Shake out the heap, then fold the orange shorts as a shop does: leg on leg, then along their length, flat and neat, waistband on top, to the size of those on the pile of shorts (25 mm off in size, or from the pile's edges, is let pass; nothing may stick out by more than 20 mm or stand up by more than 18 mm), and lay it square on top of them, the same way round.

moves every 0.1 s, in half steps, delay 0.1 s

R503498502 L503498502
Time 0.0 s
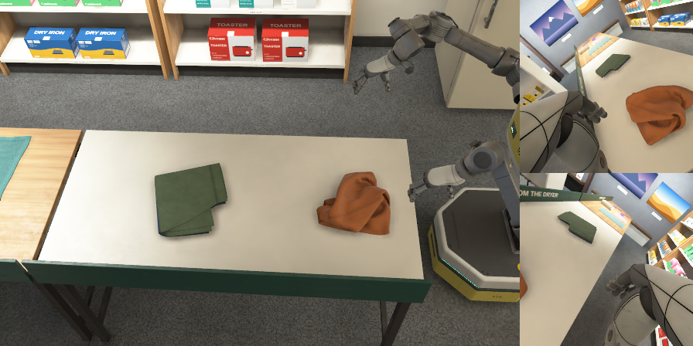C551 R590846627500600500400500506104t509490633i525612635m507613635r489613631e660825694 L619838500500600500600500494104t509510633i525388635m507387635r489387631e693842448

R501506494t501503501i500497501m500496500r500496500 L500506504t501496501i500504501m500504500r500504500e500500500
R500516481t501507501i500493501m500493500r500493500 L493518508t501493501i500507501m500507500r500507500e509492496
R499526471t502510500i500490500m500490500r500490500 L485530510t502490500i500510500m500510500r500510500e507498497
R498532464t502511500i500490500m500489500r500489500 L481538512t502490500i500510500m500511500r500511500
R497536458t502509499i500491499m500489500r500489500 L479544515t502490500i500510500m500511500r500511500
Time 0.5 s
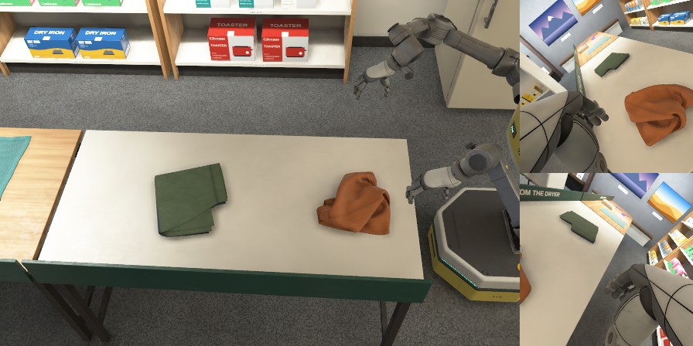C551 R590850622500600500400500506089t510499634i525603636m506604635r489604631e659827692 L617842501500600500600500494088t510501634i525397636m506396635r489395631e695841447

R496540453t501509500i500491500m500489500r500489500 L476548516t502490500i500510500m500511500r500511500
R497542451t502510500i500490500m500489500r500489500 L475550518t502490500i500510500m500511500r500511500
R498546450t502510500i500490500m500489500r500489500 L475554518t502490500i500510500m500511500r500511500
R498548445t502511500i500489500m500489500r500489500 L472556518t502490500i500510500m500511500r500511500
R495550443t501509500i500495500m500495500r500495500 L472558518t501492500i500504500m500505500r500505500
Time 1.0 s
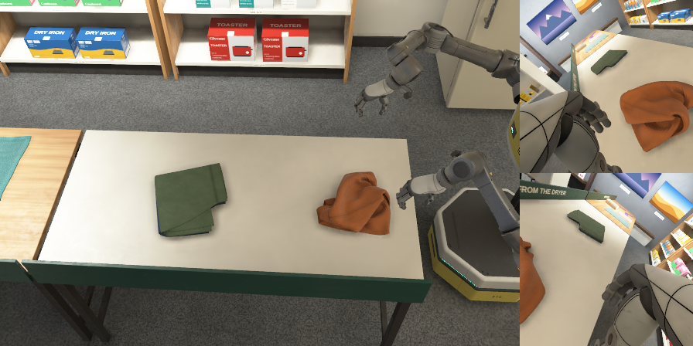C551 R588863608500600500400500506054t513515634i525586636m506585635r489585631e653832682 L609858505501600500600500494054t513484634i525414636m506415635r489415631e690850449

R495550443t500503500i500495500m500496500r500496500 L471560520t500498500i500505500m500504500r500504500
R495550443t500502500i500497500m500498500 L471560520t500498500m500502500
R497548444t500503500i500496500 L471558520t500497499i500505499
R497546444t501515498i499491499m500495499 L472556518t501485498i499509498m500505499e474550519
R498546445t500501500i500499500m500499500 L473554517t500499500i500500499m500501500e476552520
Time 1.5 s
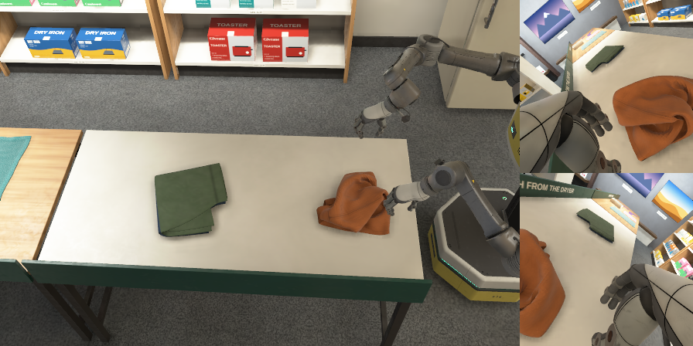C551 R587876592501600500400501506040t514523634i525579635m506580635r489581631e649838670 L601874509501600500600499494040t514477633i525422635m506420635r489418631e685860452

R498544450i500502500 L473552517i500497501m500499500
R498540454m500502500 L476548516i501495501
R497536458e490530454 L479544515m500499500
R500534462m500501500 L482538515
R499528467 L484534511
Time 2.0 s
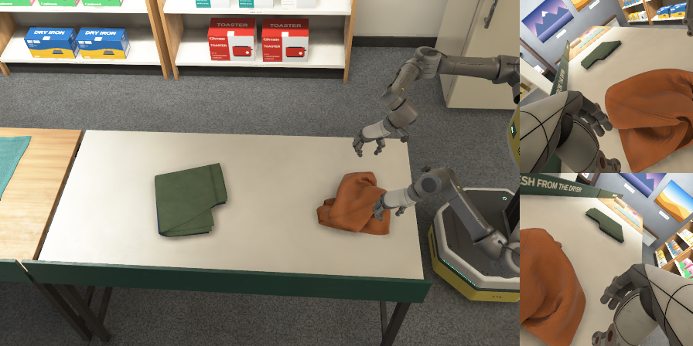C551 R586886581501600500400501506043t514521634i525581635m506580635r489581631e647842660 L595886513501600500600499494043t514479634i525419635m506419635r489418631e681868455

R499518478 L490520508
L497508505499500502500
hold
hold
hold
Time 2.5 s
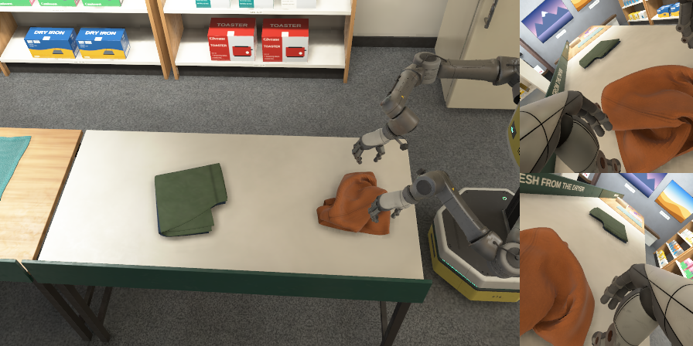C551 R585890577500600500400500506044t514521634i525581635m506581635r489581631e646845656 L592890514500600500600500494043t514479634i525419635m506419635r489418631e680871457

hold
hold
R503496502 L505494503
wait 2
R503496502
hold
R503502502 L502500501
R502516501 L500514500
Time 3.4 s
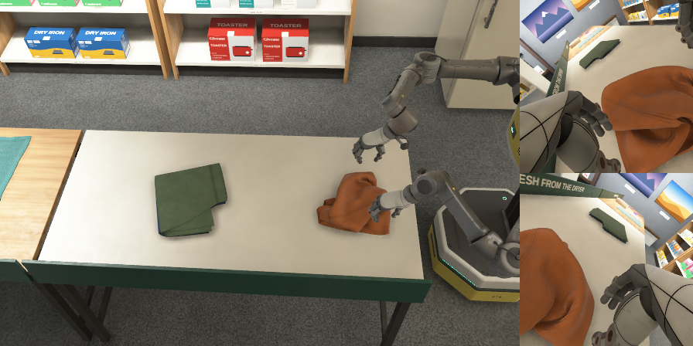C551 R585889577500600500400500506044t514521634i525581635m506581635r489581631e646845656 L593889514500600500600500494043t514479634i525419635m506419635r489418631e680871457

R500532500 L497532501
R497544498 L493546500
R498552496 L493552500
R499556497 L493554500
R499552497499500502500 L494554499
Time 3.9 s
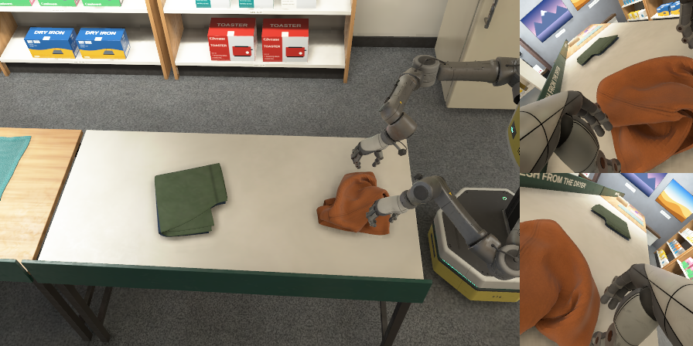C551 R585898576500600500400500506044t514521634i525581635m506581635r489581631e646849655 L591898514500600500600500494043t514479634i525419635m506419635r489418631e681876457

R498546499 L496546500
R498536499 L497536501
R500518500 L499520502
R502504501
L502498501
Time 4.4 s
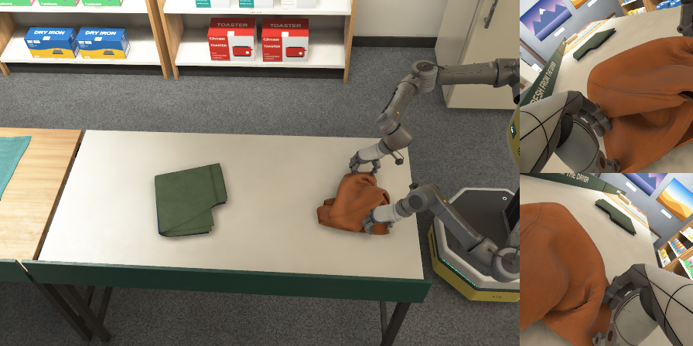C551 R584909575500600500400500506044t514521634i525581635m506581635r489581631e646855654 L589909513500600500600500494043t514479634i525419635m506419635r489418631e683882458

hold
R502498501
R502500501 L502500501
L502502501
L503502502
R503500502 L503502502
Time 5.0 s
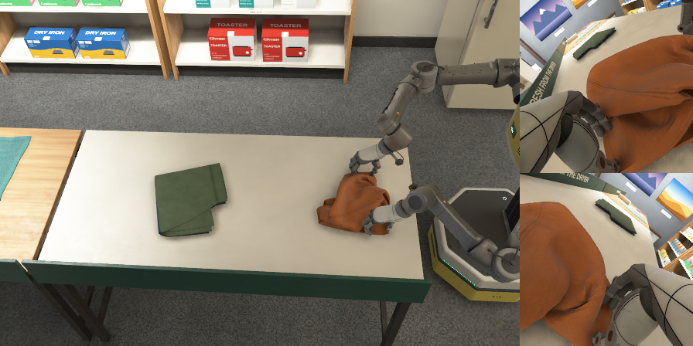C551 R584909575500600500400500506044t514521634i525581635m506581635r489581631e646855654 L589910513500600500600500494043t514479634i525419635m506419635r489418631e683882458

L501504503
L501504503
L502502501
R502500501 L503502502
hold
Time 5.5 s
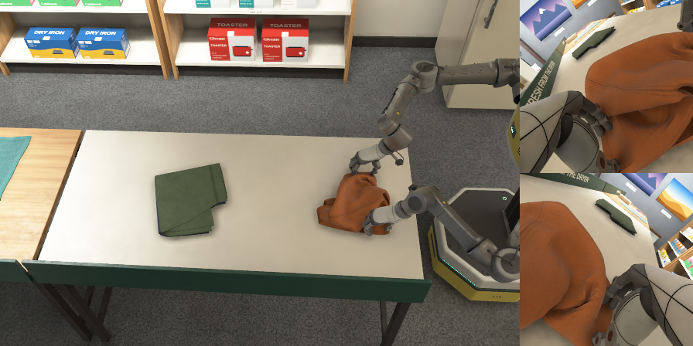C551 R584910575500600500400500506044t514521634i525581635m506581635r489581631e646855654 L589912513500600500600500494043t514479634i525419635m506419635r489418631e683883458

hold
L502498501
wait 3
R502500501 L502500501
R502502501 L502502501
R503502502 L502506501
L502506501i499500500
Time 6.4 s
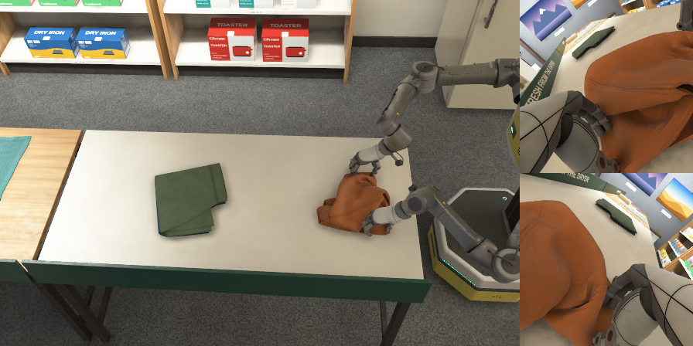C551 R584910575500600500400500506044t514521634i525581635m506581635r489581631e646856654 L589912513500600500600500494043t514479634i525420635m506419635r489418631e683884458

R501502503 L503506502
hold
R502502501 L502506501
L502508501
R502502501
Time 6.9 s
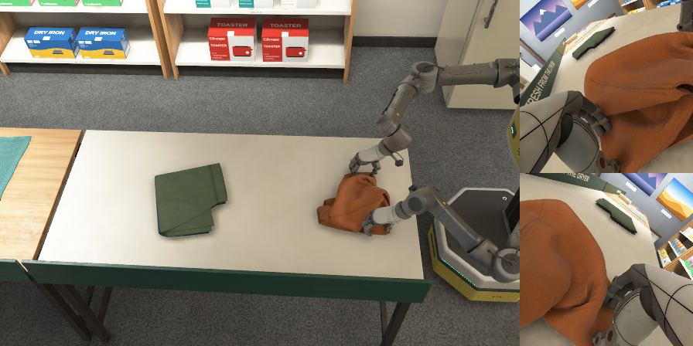C551 R584911575500600500400500506044t514521634i525581635m506581635r489581631e646856654 L589912513499600500600501494043t514479634i524420635m506420635r489418631e683884458

L502506501t500500501
R502502501 Li500500501
R502502501t500499501
Ri501500500
hold
R502502501 L503506502i501499500
R502504501t500499500
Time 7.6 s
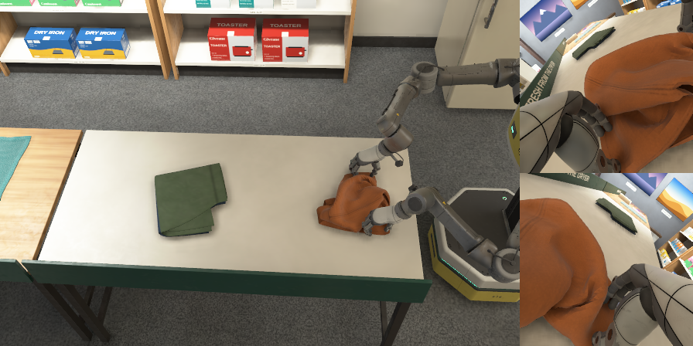C551 R584912575500600500400500506043t514521634i525581635m506581635r489581631e646856654 L589912513500600500600500494043t514479634i525420636m506420635r489418631e683884458

Li501498500
L502506501t500500499
Ri499500500
R502504501
hold
Ri500499500 Li500498500
Rt500498500
hold
Rt500499500i500499500 Lt500501500i500499500
Rt501504500i500496500m500496500r500496500 Lt500497500i500503500m500503500r500504500
R502504501i500495500m500495500r500495500 Lt501496500i500504500m500505500r500505500
Rt501505500i500495500r500495500 Lr500505500
R501504503t501504500i500495500m500495500r500495500 L503506502t501496500i500504500m500505500r500505500
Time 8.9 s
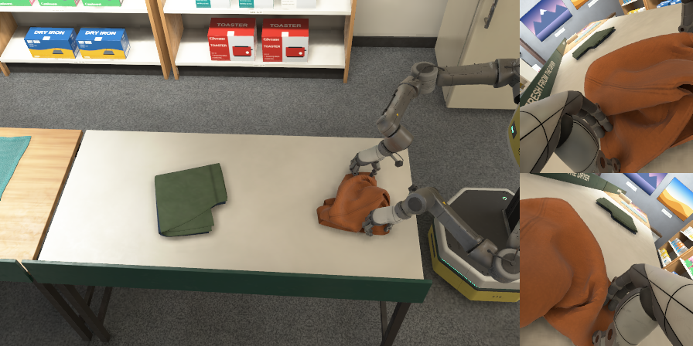C551 R584912575500600500400500506037t514523634i525576636m506576635r489577631e646856654 L589912513499600500600501494038t514477634i525422635m506424635r489423631e683884458

Rt501504500i500495500m500495500r500495500 Li500504500m500505500r500505500
Rt501505500i500494500m500495500r500495500 Li500504500r500505500
Ri500494500m500495500r500495500 Lt500497500i500505500m500505500r500505500
Rt501505500i500494500m500495500r500495500 Lt501497500m500505500r500505500
R502506501t501506500i500493500m500495500r500495500 Lt501496500i500505500r500505500
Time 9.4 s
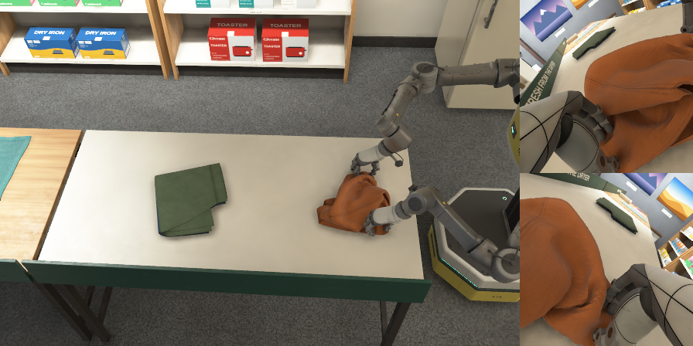C551 R584912575500600500400500506027t515526634i525569636m506569635r489569631e646856654 L589912513499600500600501494030t514474634i525426635m506431635r489431631e683884458

Rt501506500i500493499m500495500r500495500 Li499505500m500505500r500505500
R501504503t501506500i500493499m500495500r500495500 Lt501496500i499505500m500505500r500505500
R501504503t501507500i500493499m500495500r500495500 L502506501t501496500i500506500m500505500r500505500
Rt501507500m500495500r500495500 Li500506500m500505500r500505500
Rt501508500i499494500m500495500r500495500 Lt501496501i500506500m500505500r500505500
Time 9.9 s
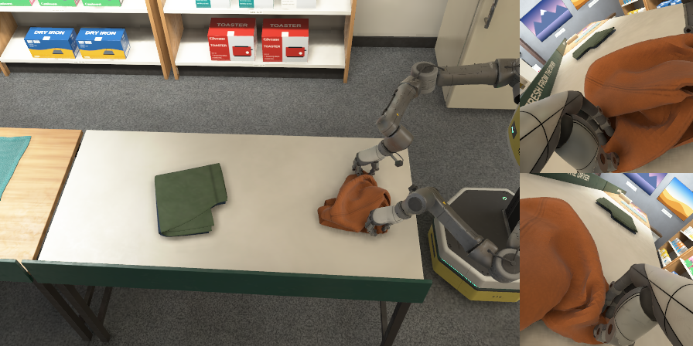C551 R584912575500600500400500506015t515531635i526561636m506562635r489562631e646856654 L589912513499600500600501494020t515470634i525431636m506437635r489437631e683884458

Rt501508499i499494500m500495500r500495500 Lt501496501i500506500m500505500r500505500
Rt501503499i499494500m500494500r500494500 Lt501495501i500507500m500505500r500505500
R501504503i500492499m500494500r500494500 Lt501493500i500507500m500506500r500505500
Rm500493499r500494500 Lt501492499i499508499m500506499r500505500
Rt502513497i498493498m500496498 L503506502t502491499i499509499m500507499r500504500
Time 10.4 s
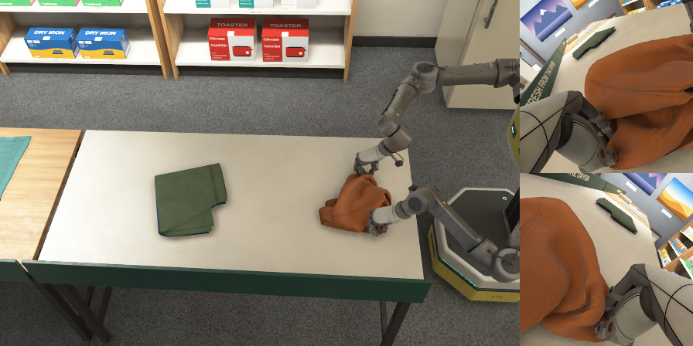C551 R584912575500600500400500506007t516533635i525555636m507556637r489554632e646856654 L589912513499600500600501494008t516465635i526438637m506443636r489445632e683884458

R502504501t504531489i496486494m499492495 Lt501492499i499508498
Rt506545478i493477488m499488492 Li500503499
Rt507547475i493475486m499485491 Lt501488496i498509497m500505497
Rt506545476i492475487 Lt503471488i496518493m499510495
Rt506545476 L502504501t506457476i494527487m498515491
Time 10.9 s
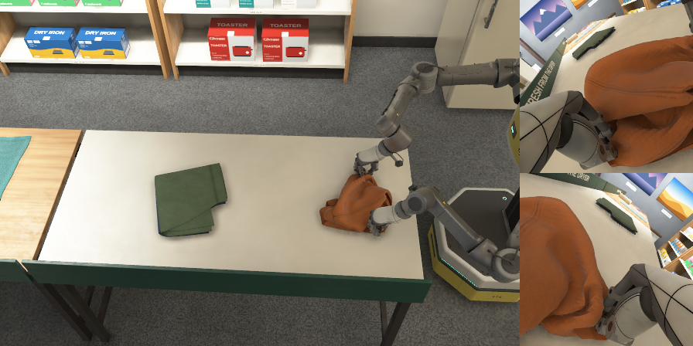C551 R584912575500600500400500506000t516538634i525553635m505556636r489551632e646856654 L589912513500600500600500494000t517461635i525443636m507446636r489448632e683884458

Rt506544476i492474486 Lt507454474i493527486m498516491
Rt506544475i492473485m502487493 L502506501t507454474
Rt506544475r500501500 Lt507455474i493527486
Rt506544475 Lt507455474
R502506501t506544475m499485492 Lt507455474
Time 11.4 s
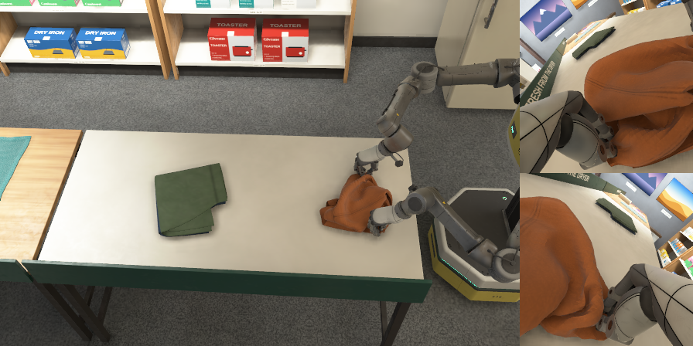C551 R584912575500600500400500506000t517540634i526554636m507554635r489551631e646856654 L589912513500600500600500494000t517460634i525445636m506447636r489448632e683884458

Rt506544475 Lt507454474
R502504501t506544475 Lt507454474
Rt506544475 Lt507454474
Rt506544475 Lt507454474
Rt506544475 Lt507454474
Rt506544475 Lt507454474i492528485
Rt506544475 Lt507454474
Rt506544475 Lt507454474
Rt506544475 Lt507454474
Rt506544475 Lt507454474
Rt506544475 L502504501t507454474
Rt506544475 Lt507454474
Rt506544475 Lt507454474
Rt506544475 Lt507454474
Rt506544475 Lt507454474
Rt506544475 Lt507454474
Rt506544475 Lt507454474
Rt506544475 Lt507454474
R501492503t506544475 L502494501t507454474
R501476503t506544475 L502476501t507454474
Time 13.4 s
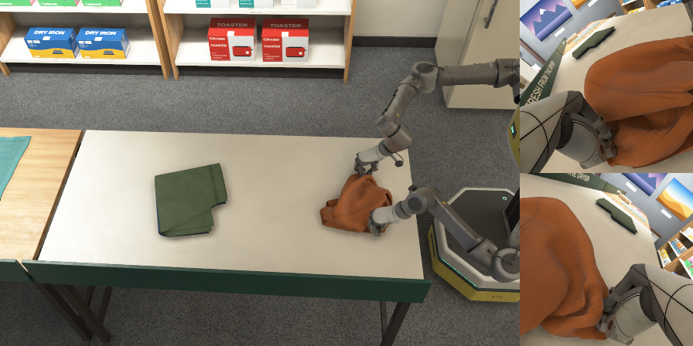C551 R584912575500600500400500506000t517540634i526554636m505553635r489551631e646856654 L589912513500600500600500494000t517459635i526445636m506447636r489448632e683884458

R501458503t506544475 L500458500500502500500t507454474
R502446504t506544475 L500444500t507454474
R502438504t506544475 L498438499t507454474
R500434504t506544475 L496434500t507455474
R499432506t506544475 L496432500t507454474
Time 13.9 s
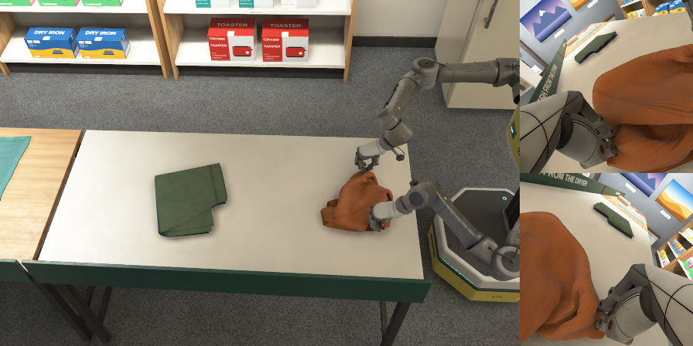C551 R584900575500600500400500506000t517540634i526554636m505553636r489551631e646848654 L588900513500600500600500493000t517459635i526445636m506446636r489448632e680877458

R500428504501500503500t506544476 L495428501501500503500t507454474
R500424504500500507500t506544476 L496422500500500507500t507454474
R501420505501500510500t506544475 L494418499501500510500t507455474
R500416507502500513500t506544475i491472485e505464503 L493416496500500512500t507455473
R497416510502500513500t506544475 L489416495502500513500t507455473
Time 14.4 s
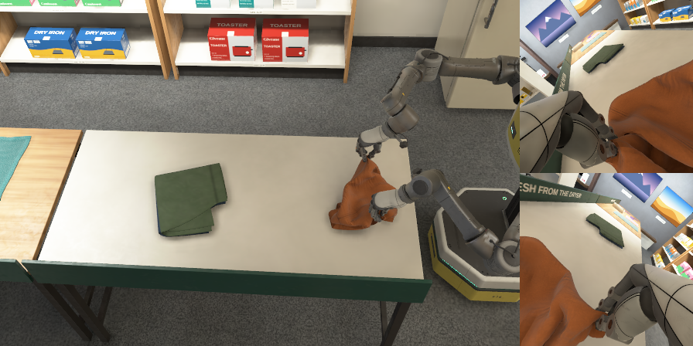C551 R583881577494600501400494506000t517540634i526555636m505554636r489551631e647837655 L586881512495600501600505493000t517459635i526445636m506446636r489448632e677868459

R497416510501500514500t506544475 L486412496501500514500t507455474
R497412510501500514500t506544475 L486412496501500514500t507455474
R497408510501500514500t506544475 L489410495501500514500t507455474
R497406510501500514500t506544475 L487408494502500515500t507455474
R497406510501500514500t506544475 L485406493501500517500t507455474
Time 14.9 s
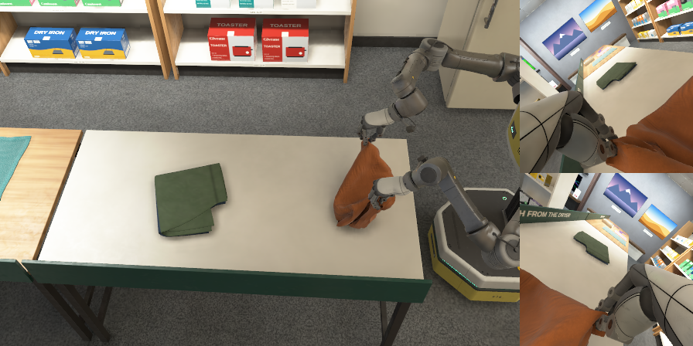C551 R580861578483599501402483506000t517540634i526554636m505554636r489551631e649827656 L582861511484599501598516493000t517459634i526445636m506446636r489448632e674861460

R498408511501500514500t506544475e511462497 L487406494500500516500t507455474
R498408511500500516500t506544475e511464497 L487406494501500514500t507455474
R498408511501500517500t506544475e512464496 L489408495501500514500t507455474
R499408509501500514500t506544475 L490408497502500515500t507455474
R499408509501502514500t506544475 L492408498501500517500t507455474
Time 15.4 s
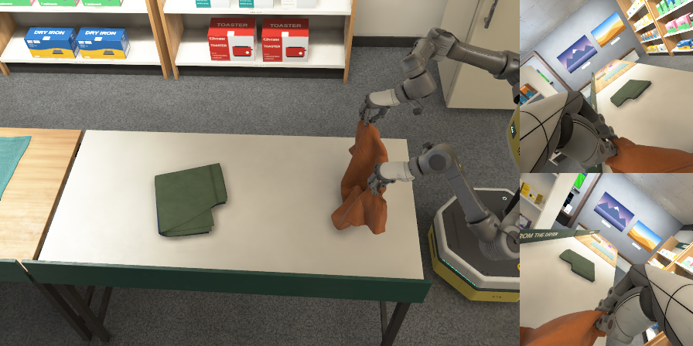C551 R578835581469595502405469506000t517541634i526554636m505554636r489551631e653814657 L577835509470595502595530493000t517459634i526445636m506446636r489448632e670850463

R500410507501500514500t506544475 L494410499500500516500t507455474
R500412507501500514500t506544475 L494412499501500514500t507455474
R500416507501500514500t506544475 L494414499501500514500t507455474
R500418507501500514500t506544475 L494416499501500514500t507455474e491462515
R501420505501500514500t506544475 L497420498501500514500t507455474e490464517
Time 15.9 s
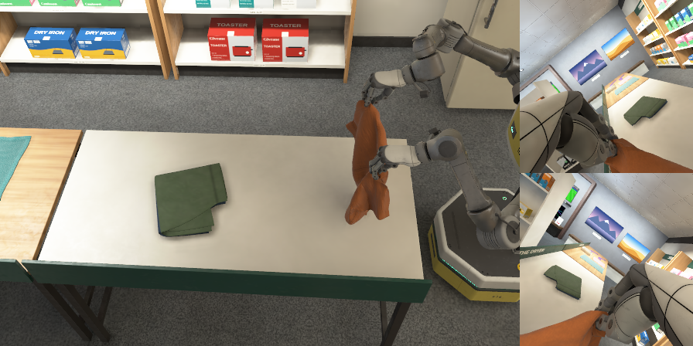C551 R577812582458591503410457506000t517541634i526554636m505554636r489551631e658803655 L574812507458591503590542493000t517459634i526445636m506446636r489448632e666840468

R503422507499500513500t506544475 L498422499502498513500t507455474e488468521
R501428505500500512500t506544475m500485491 L498426499502500513500t507455474e488470521
R500432507500500512500t506544475 L497430501500500512500t507455474
R501436505500500512500t506544475 L498436499500500512500t507455474
R503440507500500512500t506544475m499484491 L500440500501500510500t507455474
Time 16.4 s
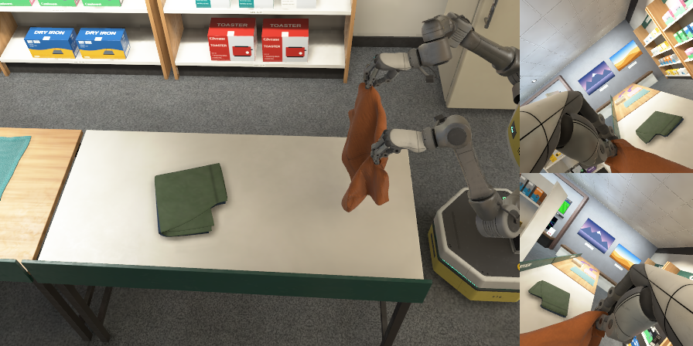C551 R576795583449586503414449505000t517541634i526555636m506554636r489551631e662797652 L572795507450586503586551494000t517459634i526445636m506446636r489448632e664833471

R504446505501500510500t506544475 L500444500501500510500t507455474
R504452505499500509500t506544475 L502450501501500510500t507455474
R502466504t506544475 L501466503t507455474
R502482504501500503500t506544475 L503484502t507455474
Rt506544475 L503494502t507455474
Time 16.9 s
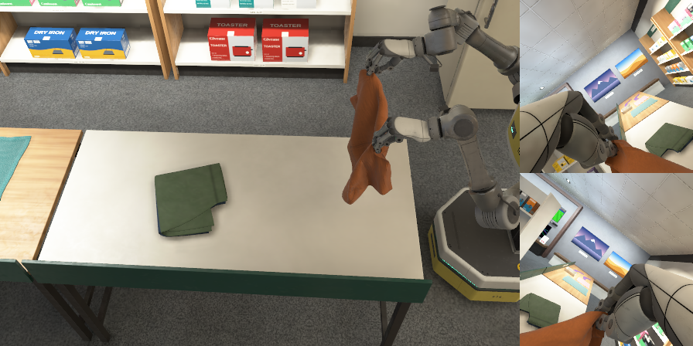C551 R576782584443582503418443505000t517541634i527555636m506554636r489551631e665792650 L571782506443582504582557494000t517459634i526445636m506446636r489448632e663827475

Rt506544475 Lt507455474
Rt506544475 Lt507455474
R505498503t506544475 Lt507455474
Rt506544475 Lt507455474
Rt506544475 L504496505t507455474
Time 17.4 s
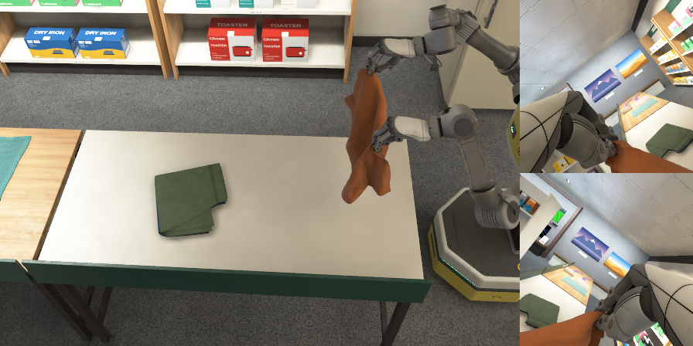C551 R576782584443582504418443505000t517541634i527555636m506554636r489551631e665792650 L571782506443582504582557494000t517459634i526445636m506446636r489448632e663827475

Rt506544475 Lt507455474
Rt506544475 L505496503t507455474
Rt506544475 L505496503t507455474
Rt506544475 Lt507455474
Rt506544475 Lt507455474
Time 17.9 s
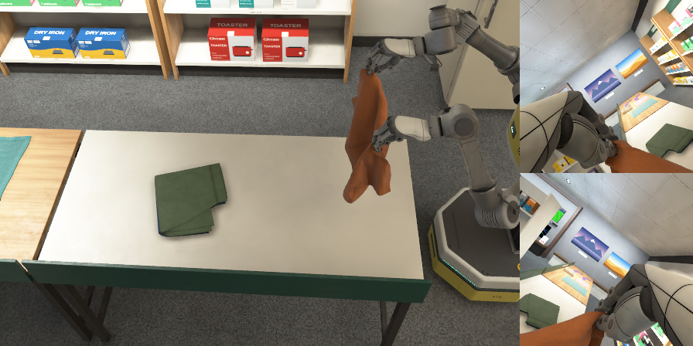C551 R576782584443582504418443505000t517541634i527555636m506554636r489551631e665792650 L571782506443582504582557494000t517459634i526445636m506446636r489448632e663827475

Rt506544475 Lt507455474
Rt506544475 Lt507455474
Rt506544475 Lt507455474
Rt506544475 Lt507455474
Rt506544475 Lt507455474
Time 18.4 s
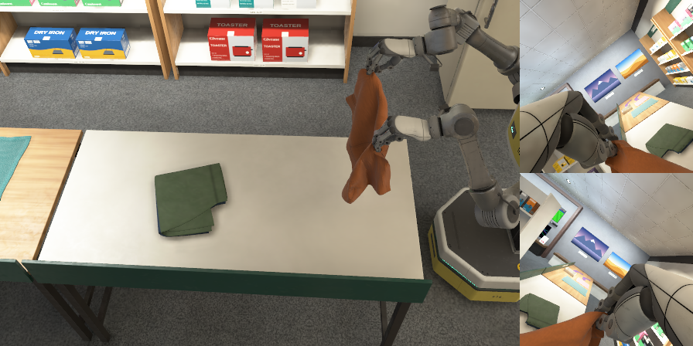C551 R576782584443582504418443505000t517541634i527555636m506554636r489551631e665792650 L571782506443582504582557494000t517459634i526445636m506446636r489448632e663827475

Rt506544475 Lt507455474
Rt506544475 Lt507455474
Rt506544475 Lt507455474
Rt506544475 Lt507455474
Rt506544475 Lt507455474
